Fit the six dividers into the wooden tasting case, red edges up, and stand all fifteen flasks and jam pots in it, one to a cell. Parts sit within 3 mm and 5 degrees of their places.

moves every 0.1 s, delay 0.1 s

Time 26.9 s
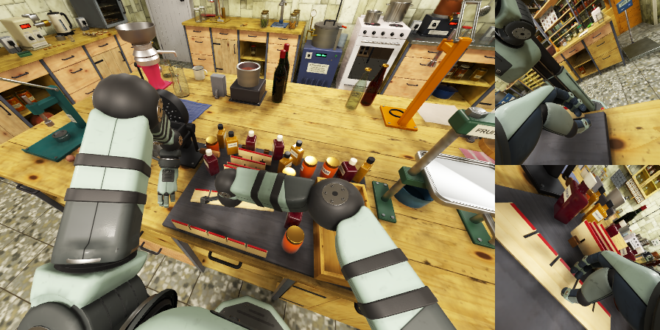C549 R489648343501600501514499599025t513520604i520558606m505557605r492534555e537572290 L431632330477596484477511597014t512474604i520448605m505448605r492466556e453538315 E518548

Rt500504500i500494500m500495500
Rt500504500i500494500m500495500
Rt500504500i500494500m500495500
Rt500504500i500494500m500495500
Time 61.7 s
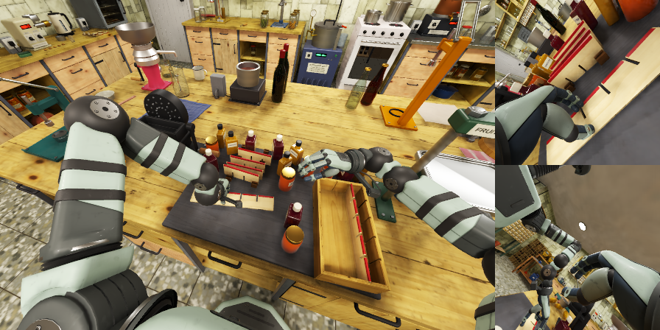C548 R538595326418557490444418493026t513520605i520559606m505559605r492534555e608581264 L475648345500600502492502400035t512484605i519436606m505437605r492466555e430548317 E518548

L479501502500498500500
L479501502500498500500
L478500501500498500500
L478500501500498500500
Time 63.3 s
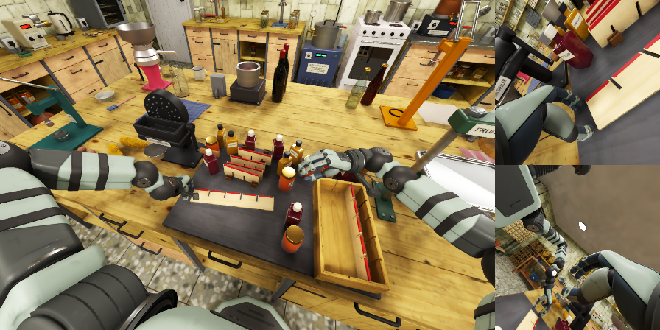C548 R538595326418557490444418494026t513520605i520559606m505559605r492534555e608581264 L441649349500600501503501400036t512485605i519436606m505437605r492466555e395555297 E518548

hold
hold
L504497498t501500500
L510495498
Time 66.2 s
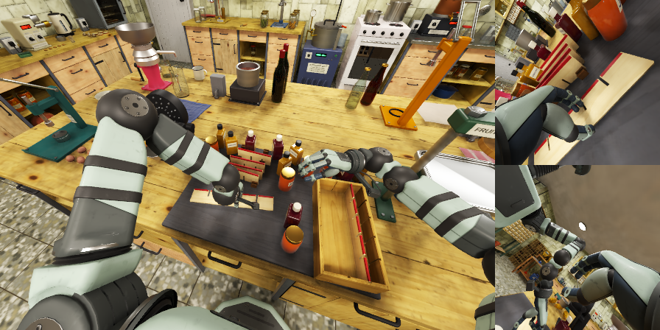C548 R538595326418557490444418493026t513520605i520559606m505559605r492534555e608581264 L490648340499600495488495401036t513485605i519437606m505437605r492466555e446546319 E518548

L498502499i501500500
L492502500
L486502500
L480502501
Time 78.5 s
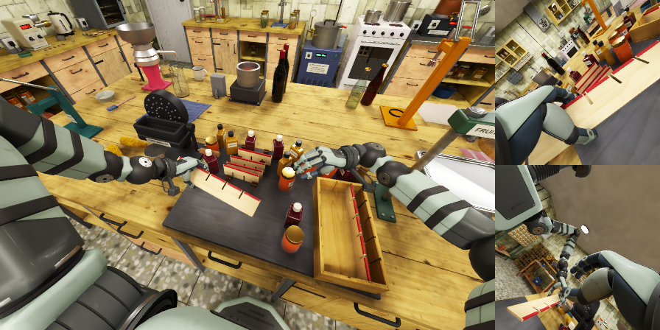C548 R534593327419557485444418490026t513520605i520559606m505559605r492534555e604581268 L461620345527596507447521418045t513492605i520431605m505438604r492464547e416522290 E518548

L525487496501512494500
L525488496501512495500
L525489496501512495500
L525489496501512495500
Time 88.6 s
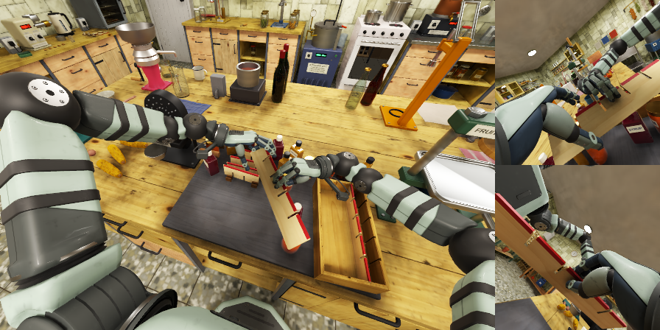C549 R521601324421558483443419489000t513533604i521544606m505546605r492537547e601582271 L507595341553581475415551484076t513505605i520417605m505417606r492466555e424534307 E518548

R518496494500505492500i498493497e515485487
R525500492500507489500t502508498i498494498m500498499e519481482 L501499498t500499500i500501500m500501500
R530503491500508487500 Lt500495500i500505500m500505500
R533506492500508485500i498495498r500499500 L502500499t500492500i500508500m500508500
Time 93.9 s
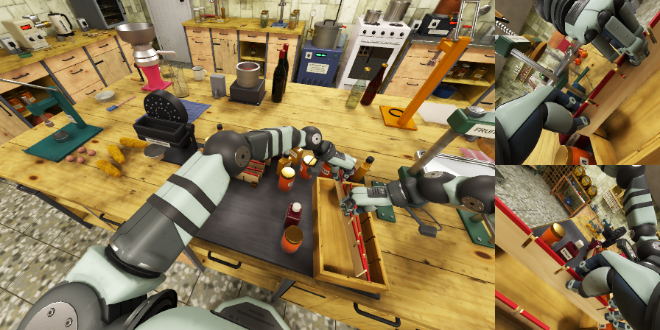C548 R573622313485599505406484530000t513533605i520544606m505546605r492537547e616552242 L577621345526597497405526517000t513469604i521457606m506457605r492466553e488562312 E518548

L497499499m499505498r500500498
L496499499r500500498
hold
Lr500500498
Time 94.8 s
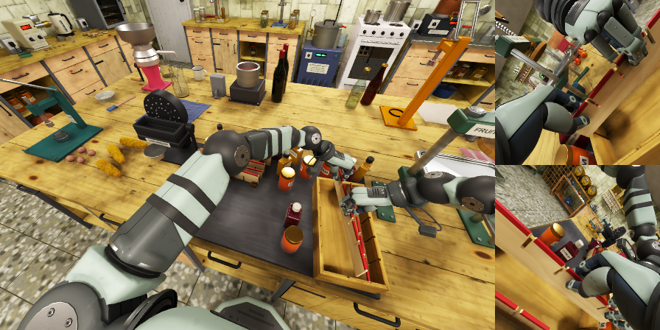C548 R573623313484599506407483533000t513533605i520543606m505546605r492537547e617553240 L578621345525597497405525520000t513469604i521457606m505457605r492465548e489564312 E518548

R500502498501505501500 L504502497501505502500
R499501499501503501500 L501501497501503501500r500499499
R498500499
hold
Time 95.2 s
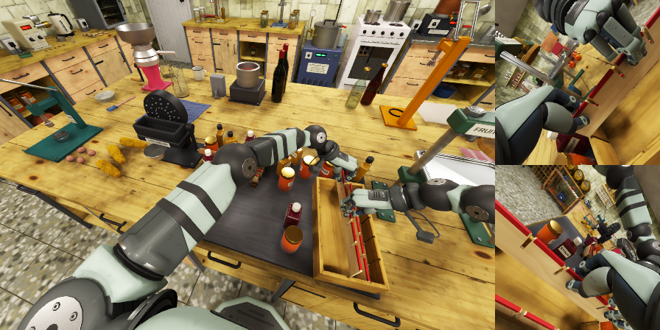C548 R573623313483598508409481537000t513533605i520543606m505546605r492537547e618554238 L579622345522597497406522525000t513469604i521457606m505457605r492464548e491569311 E518548

hold
hold
R499500499 L498500498
R499502499501501500500 L498501498501501500500
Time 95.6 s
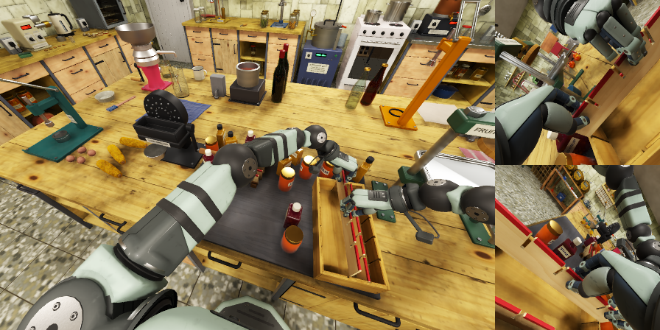C548 R573624313483598508409481537000t513533605i520543606m505546605r492537547e618555238 L579622345522597497406522525000t513469604i521457606m505457605r492464547e491569311 E518548

R499503499 L498503498
R499504499 L498504498
R498505499 L498505499
R498505499 L498504499
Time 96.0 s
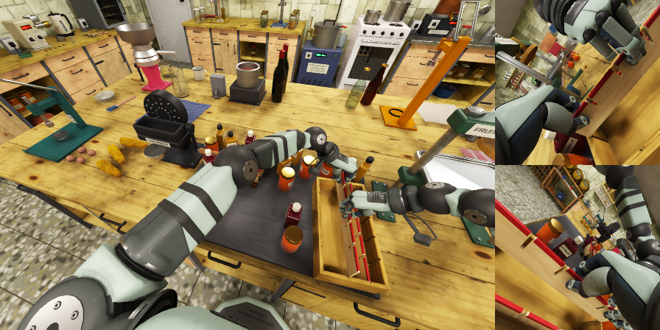C548 R573626313483598509409481537000t513533605i520543606m505546605r492537547e618556238 L580624345522597497406522526000t513469604i521457606m505457605r492464547e492571311 E518548

R499503499 L498502498
R499500499
L497499498
hold
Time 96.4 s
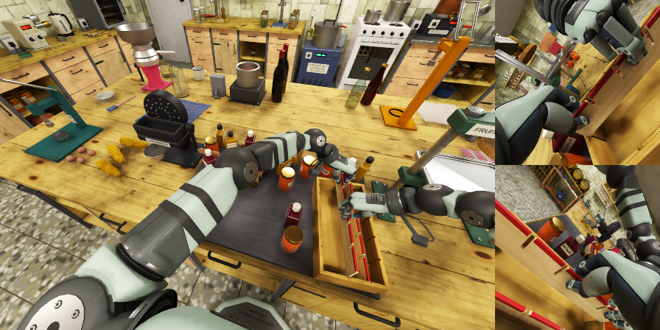C548 R573627313483598509409481537000t512533605i520543606m505546605r492537547e618556239 L580625345522597497406522526000t513469604i521457606m505457605r492464547e492571311 E518548

hold
R499504499 L498504498
R499510499 L498510498
R499514499 L498514498
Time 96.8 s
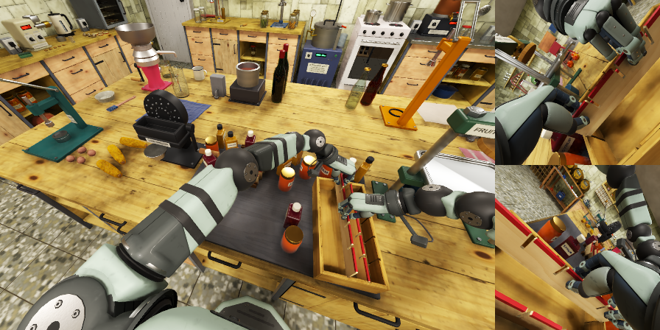C548 R573629313483598509409481537000t512533605i520543606m505546605r492537547e618557239 L580628345522597497406522526000t513469604i521457606m505457605r492464547e492573311 E518548

R499516500 L498516499
R499517499 L498517498
R499517499t504510497i498494498 L498517498t501490497i498507498m500503499
R499515499t502504499i499497499m500498499 L498514498t500496499i499503499m500501499
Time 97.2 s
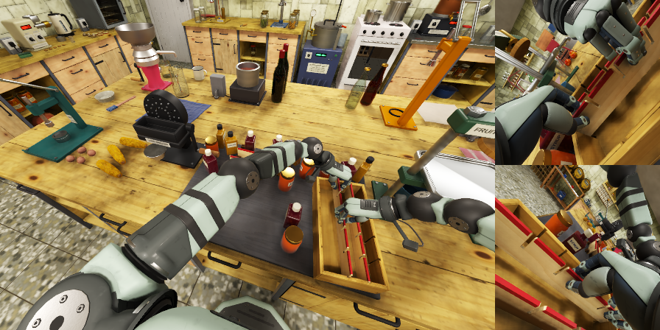C548 R573637313483598509409481537000t512532605i520543606m505546605r492537547e618560242 L580635345522597497406522526000t513469604i521457606m505457605r492464547e493580310 E518548

R499511499t500499500i501500500m500501500 L498511498t500501500i500500499m500500499
R499506499i500501500 L497506498i500499500m500499500
Rm500501500 Lt500501500
Rt500499500i499501500m500501500 Li500499500m500499500
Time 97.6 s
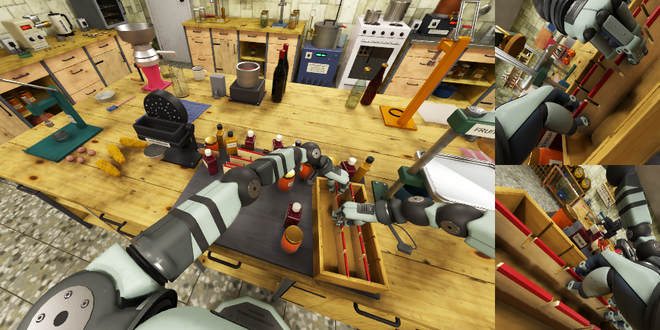C548 R573640313483598509409481537003t512531605i520545606m505548606r492537547e618561243 L580639345522597497406522526004t513471604i521455606m505455605r492464547e494584309 E518548

Rt500498500i500503500m500502500 Lt500502500i500498500m500497500
Rt500494499i501510500m500505499r500499502 Lt500507500i501493499m500493500r500501502
Ri500509499m500506499r500498505 Li499491499m500492500r500501504
Rt500496500i500506499m500504500r500498505 Lt500504500r500502505
Rr500498505 L497498497t500501500i499496500r500501505
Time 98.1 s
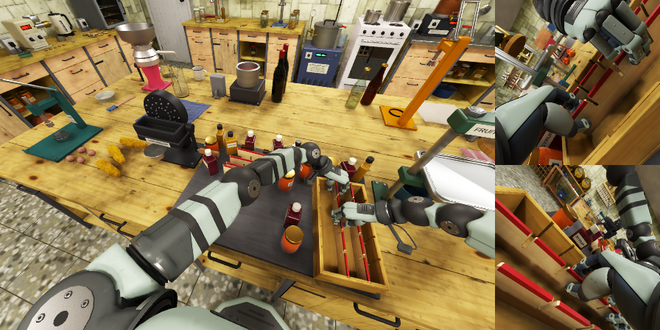C548 R573640313483598509409481537014t512526604i520553605m505553605r492535550e618561243 L580639345522597497406522526016t513477604i521448605m505449605r492465550e494584309 E518548

Rr500499504 Lt500498500r500501504
Lr500500503
Rr500500502
hold
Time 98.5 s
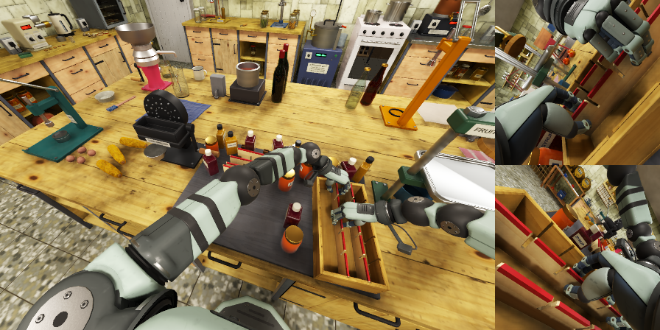C548 R573640313483598509409481537016t512525605i520554605m505554605r492534555e618561243 L579639345522597497406522526017t513475604i520446605m505447605r492466555e494584309 E518548

R499497499 L498495497
R499491499 L497488497
R499483499 L497480498
R498476499 L497475498
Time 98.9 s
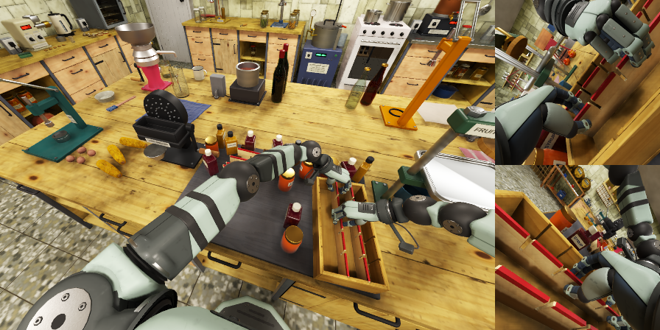C548 R574637313483598509409481537016t512525605i520554605m505554605r492534555e618559241 L579634345522597498406522526016t513475604i520446605m505447605r492466555e493579310 E518548

R498474498t501498500i500503500m500503500 L493475497t500503500i500497500m500496500
R500474495t501494500i500506500m500506500 L482481497500498500500t500507500i500494500m500493500
R501473491t500491500i500509500m500509500 L470486497500496501500t500510500i500491500m500490500
R501467486t500489500i500511500m500511500e503493481 L458486496499494502500t500511500i500489500m500489500
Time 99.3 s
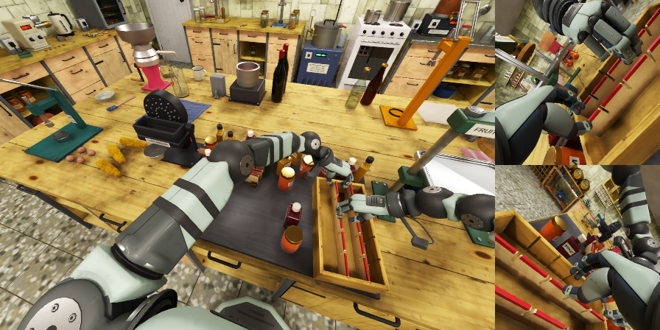C548 R574625311483598509409480537026t513520605i520559605m505559605r492534555e618555236 L573626344522598498405521523028t513481604i520441605m505441605r492466555e487562313 E518548

R502462483t500488500i500511500m500511500 L451486495499494503500t500512500i500488500m500488500
R502462482t500488500i500511500m500512500 L448487495499494503500t500512500i500488500m500488500
R502467484t500488500i500511500m500511500 L447488495499493504500t500512500i500489500m500489500
R501476489t500488500i500511500m500511500 L447489496499493504500t500511500i500490500m500489500
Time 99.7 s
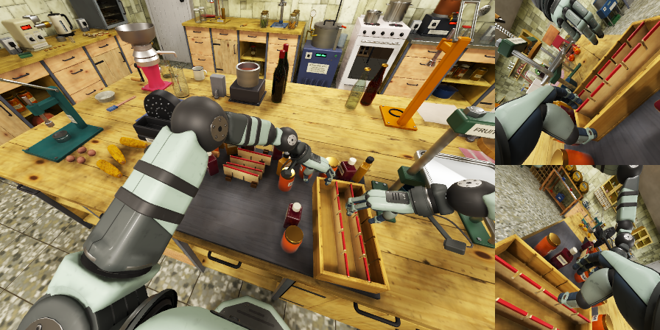C548 R575610304482598509409480538054t512506605i520573605m505573606r492534555e620552226 L551620343518598500402518513056t512495605i520426605m506426605r492466555e476540311 E518548

R501485493i500508500 L447489496500494503500m500493500e470470492
L448489496500494503500e469473491
L448489496499493504500
L447490496499493504500
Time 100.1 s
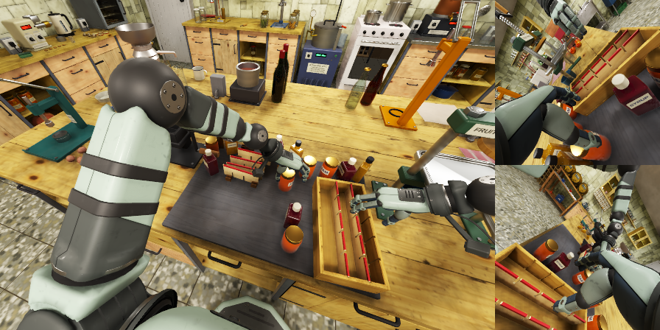C548 R576606302482598509409480538070t512498605i520580605m505580606r492534555e620551224 L528616342513599501401513503070t512502605i520420605m506419605r492466555e462527306 E518548

Rm500501500 L447490496499493503500
L448490496499493503500
L448490496500494504500
L447490496500494504500
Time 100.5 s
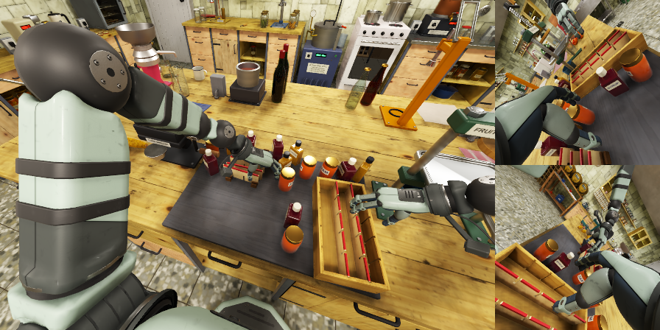C548 R576606302482598509409480537070t512497605i520581605m505581606r492534555e620551224 L505612340508600501401508492070t512502605i520420605m506419605r492466555e450519299 E518548

L448489497499493503500
L448490497499493503500
L448491497500493503500
L451491496500494503500
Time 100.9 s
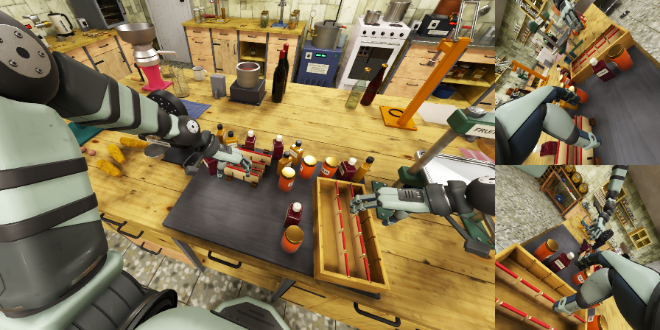C548 R576606303482598509409480537070t512497605i520581605m505581606r492534555e620551224 L483608339504600502402504482070t512502605i520420605m506419605r492466555e438513291 E518548

R499499499 L457492496499495503500
L468494498499496503500
L481496499500497502500
L492498499
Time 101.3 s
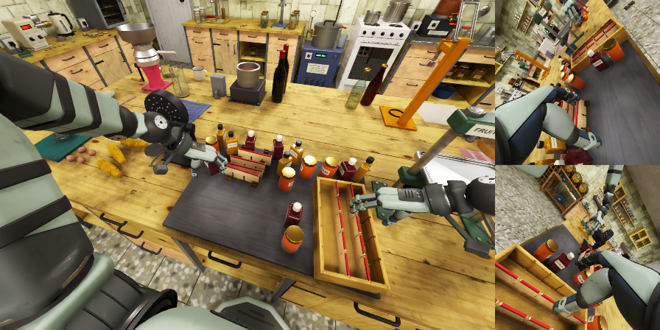C548 R576606303482598509409480537070t512497605i520581605m505581606r492534555e620551224 L469605339501600501403501475070t512502605i520420605m506419605r492466555e433511285 E518548

hold
hold
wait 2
R499499499 L500500500
L501500500
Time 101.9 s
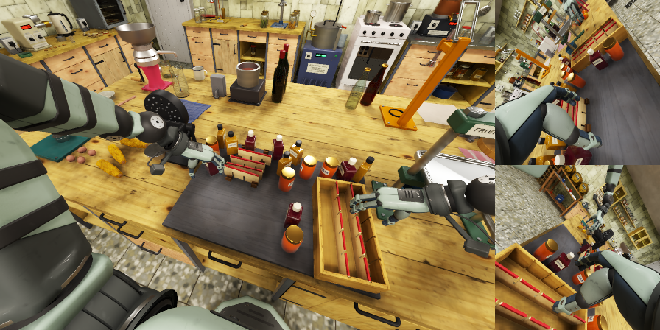C548 R576606303482598509409480537070t512497605i520581605m505581606r492534555e620551224 L468605339500600501403501475070t512502605i520420605m506419605r492466555e433511285 E518548

L501500500
hold
hold
hold
B500505500
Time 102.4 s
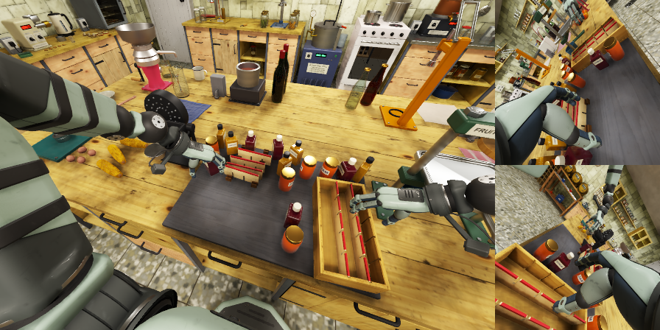C548 R576606303482598509409480537070t512497605i520581605m505581606r492534555e620551224 L468605339500600501403501475070t512502605i520420605m506419605r492466555e433511285 E518548

B499517500
B498531500
B497544500
B497552501
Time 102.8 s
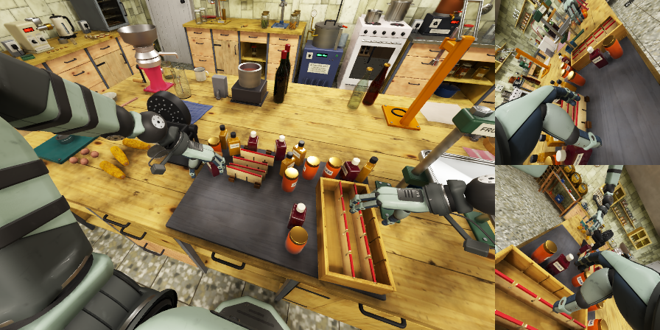C548 R575606303482598509409480537070t512497605i520581605m505581606r492534555e615551226 L467605339500600501403500475070t512502605i520420605m506419605r492466555e427511286 E518548

B497556501
B497554500
B497548500
B498538500
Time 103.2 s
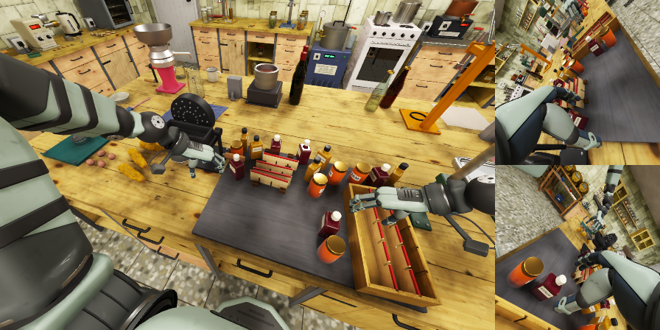C548 R576606303483598509409481538070t512497605i520581605m505581606r492534555e619551224 L469606339501600501403501475070t512502605i520420605m506419605r492466555e432511285 E518548

B499525500
B499511500
hold
hold
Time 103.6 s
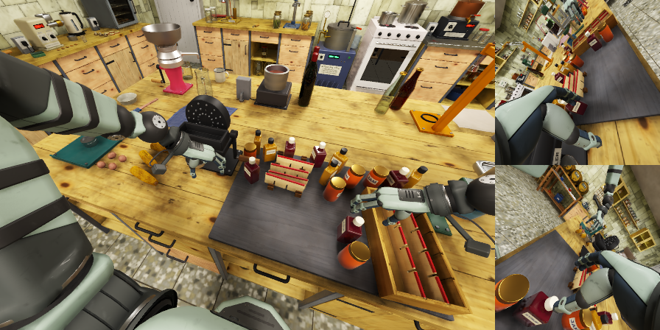C549 R577606302483598509409481538070t512498605i520581605m505581606r492534555e622551223 L469606338501600501403501475070t512502605i520420605m506419605r492466555e435511284 E518548

hold
hold
hold
hold
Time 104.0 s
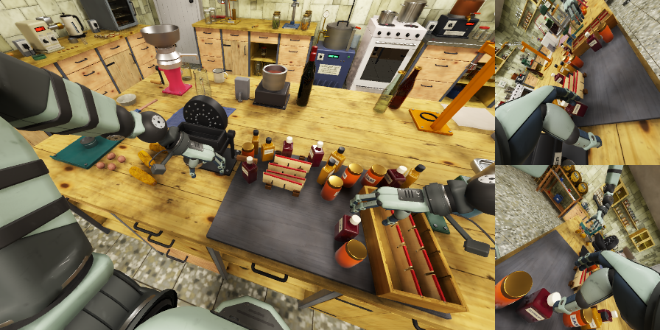C548 R576606303482598509409480537070t512498605i520581605m505581606r492534555e620551224 L468605339500600501403501475070t512502605i520420605m506419605r492466555e433511285 E518548

hold
hold
E499500
E484501
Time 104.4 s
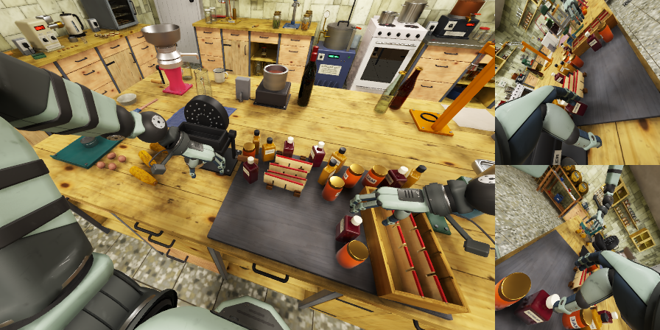C548 R576606303482598509409480537070t512498605i520581605m505581606r492534555e620551224 L468605339500600501403501475070t512502605i520420605m506419605r492466555e433511285 E518548

E456502
E422504
E396505
E386506
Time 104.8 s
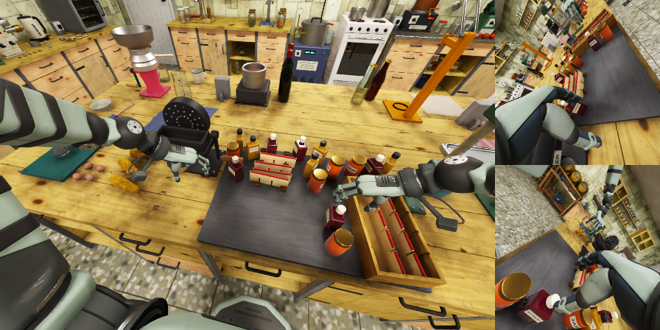C549 R559606317481598505404480518070t512498605i520581605m505581606r492534555e619551250 L446605330500600501411501455070t512502605i520420605m506419605r492466555e423511270 E506549

E394505
E419504
hold
hold
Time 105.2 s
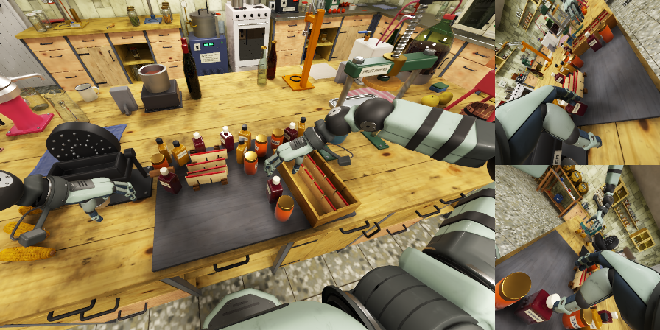C550 R515605335481598496405480474070t512498605i520581605m505581606r492534555e598550300 L408605298500600501439501421070t512502605i520420605m506419605r492466555e413510234 E480550

hold
hold
hold
hold
hold
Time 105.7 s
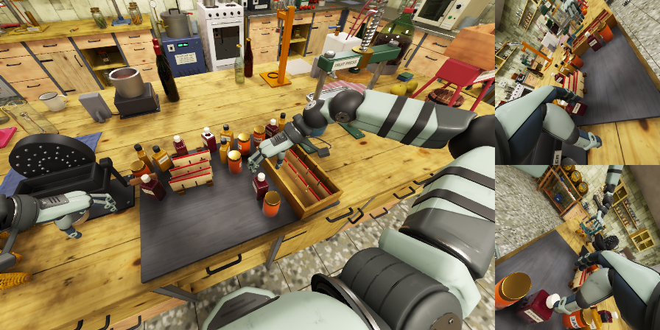C550 R513605336481598496406480472070t512498605i520581605m505581606r492534555e597550303 L407605296500600501441501419070t512502605i520420605m506419605r492466555e413510231 E479550

R495501501499503500500t500502500i500497500m500498500
R489503503499507500500t500505500i500493500m500494500
R482505507498511500500t500508500i500490500m500491500
R476508510497515501500t500510500i500489500m500489500
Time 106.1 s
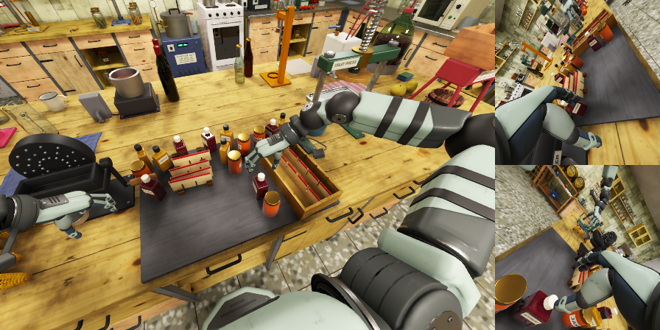C550 R507607339480598495403480484057t513503605i520572605m505574606r492534555e595551305 L407605296500600501441501419070t512502605i520420605m506419605r492466555e413510232 E479550

R472509512497517501500t500510500i500489500m500489500
R471509512496518501500t500510500i500489500m500489500
R470509512496519501500t500509500i500489500m500489500
R470510512497519501500t500509500i500489500m500488500
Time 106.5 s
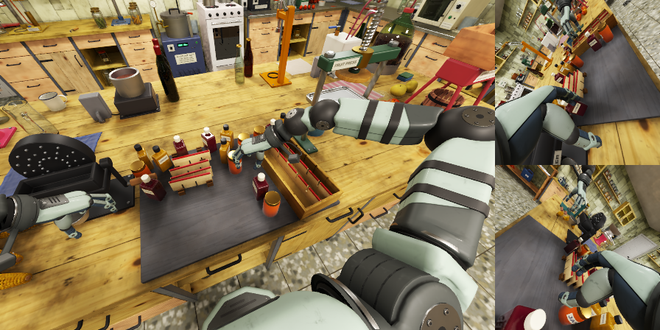C550 R496611344478598495403479509035t513514605i520561605m505562606r492534555e588551311 L407605296500600501441501419070t512502605i520420605m506419605r492466555e413510231 E479550

R471510512497518500500t500510500i500495500m500494500
R471510512496518501500t500510500i500495500m500494500
R471510512496518501500t500503499m500497499
R470510513497518501500t500506498i499494499m500494498r500500498
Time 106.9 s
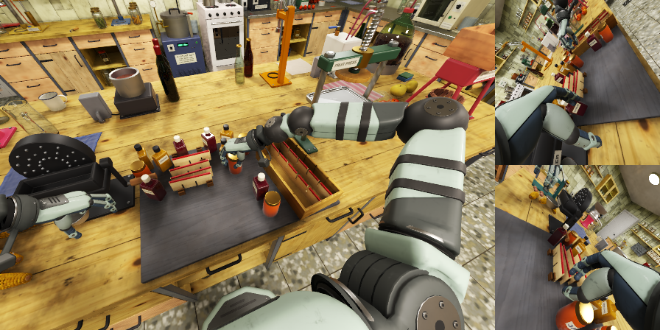C550 R483616350477597496409480537017t513524605i520553605m505554606r492534555e577551317 L407605295500600501441501419070t512502605i520420605m506419605r492466555e413510231 E479550

R470510512497519500500t500501500i500499500m500499500r500500501
R471510512496519500500t500505499i500499499m500498499r500501500
R471510512496518501500t501508498i500498499m500498499r500501498e465507512
R471511512497518501500t500501500i500501500m500501500r500500501
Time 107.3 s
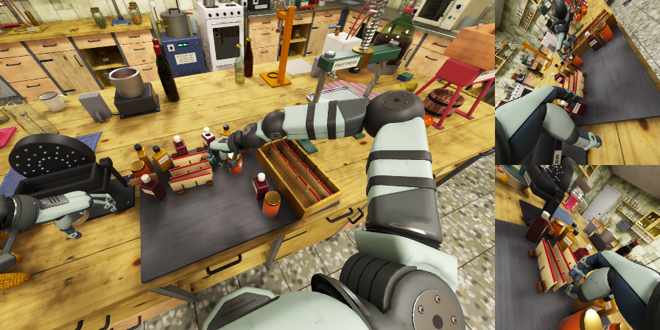C550 R468621357475597497425483564008t513530603i520550604m505550604r492534554e563551323 L407605295500600501441501419070t512502605i520420605m506419605r492466555e414510231 E479550

R471511512497519501500t500498501m500502501r500499501
R471510512497519501500
R471511512496518500500
R471512512496518500500
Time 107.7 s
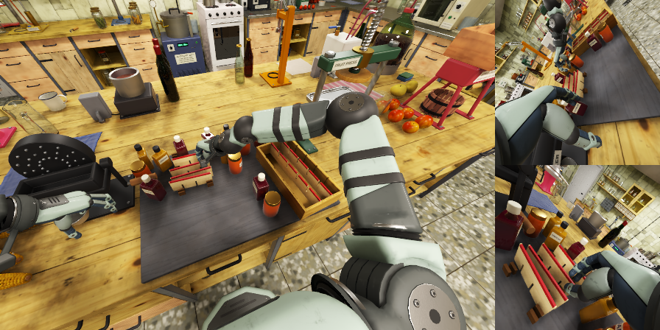C550 R457626362474597499444486581013t513527604i520552605m505553605r492533556e545554325 L407605295500600501441501419070t512502605i520420605m506419605r492466555e414510231 E479550

R473512512497518501500
R476511510497516501500
R482510507498511500500
R490509504499507500500
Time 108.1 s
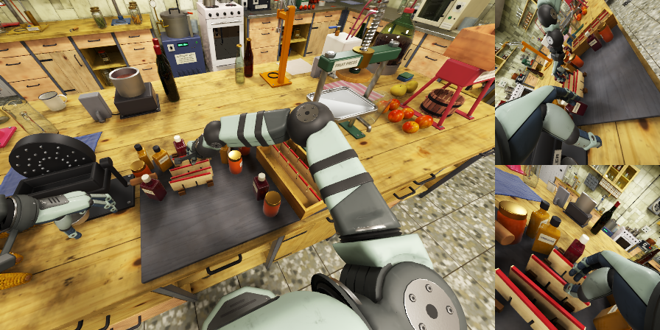C550 R446631367474596500464490593013t513527604i520552605m505553605r492533556e528559324 L407605295500600501441501419070t512502605i520420605m506419605r492466555e414510231 E479550

R497505502
hold
hold
R501499499500500500500
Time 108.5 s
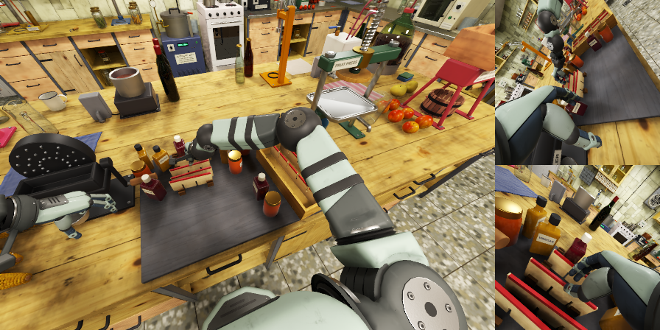C550 R445633368473596501467490594013t513527604i520552605m505553605r492533556e526560323 L407605295500600501441501419070t512502605i520420605m506419605r492466555e414510231 E479550

hold
R501500499
R502505499
R503510499
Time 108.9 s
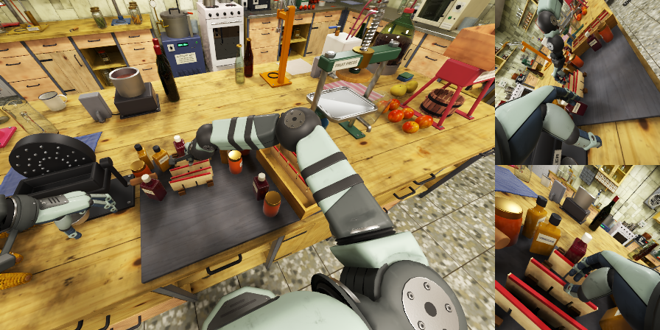C550 R445634368474596501467490594013t513527604i520552605m505553605r492533556e526561323 L407605295500600501441501419070t512502605i520420605m506419605r492466555e414510231 E479550

R502512499
R501512499
R501511499
R502509500t500502500i500499500m500499500
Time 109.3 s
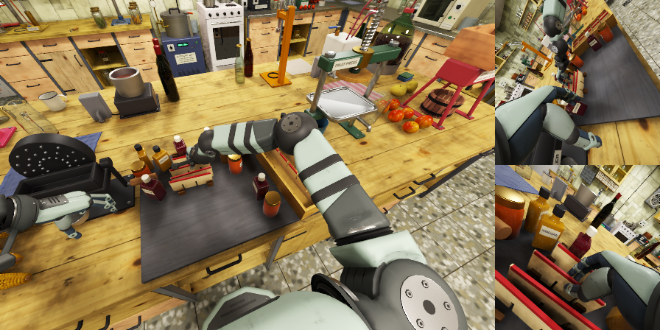C550 R445640368474596501467490594013t513527604i520552605m505553605r492533556e525564324 L407605295500600501441501419070t512502605i520420605m506419605r492466555e414510231 E479550

R502507500t500505500i500496500m500495500
hold
R501501499t500505500i500496500m500495500
Rt500505500i500496500m500495500
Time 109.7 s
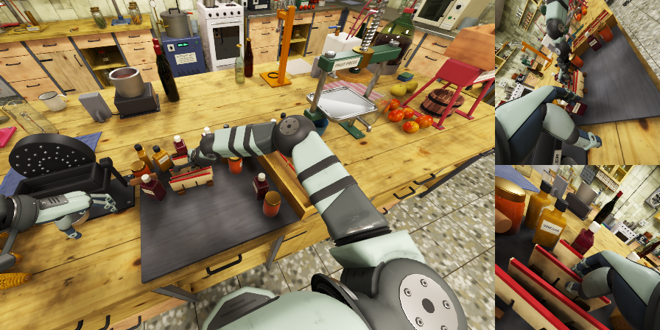C550 R445641368474596501467490594003t513532605i520548605m505547605r492533556e525565324 L407605295500600501441501419070t512502605i520420605m506419605r492466555e414510231 E479550

R501499499i500496500m500495500
Rt499500500i500495500m501500500
Rt500503499i500499500m500499499
Rt500508497i499498499m500497498r500500499
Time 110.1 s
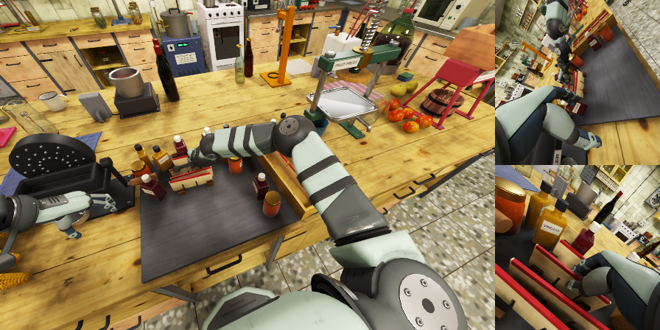C550 R445641368474596501467490594002t513531605i520545606m506546605r492533556e525565324 L407605295500600501441501419070t512502605i520420605m506419605r492466555e414510231 E479550

Rt501513495i499497498m499495497r500500497
Rt501513495i499496498m499494497
Rt501512496i499495498
Rt501511496r500500498
